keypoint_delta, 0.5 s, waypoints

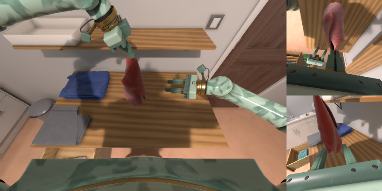R 127 384 334, -89 32 33, 35 0 94, 45. L -46 236 365, 40 90 16, -4 -16 99, 3. Base. Head 0 54. Camera 1475, 0 81 58, 100 0 0

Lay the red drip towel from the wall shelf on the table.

R500501500500499500500498500 L499501501503499493500498502 B500500500
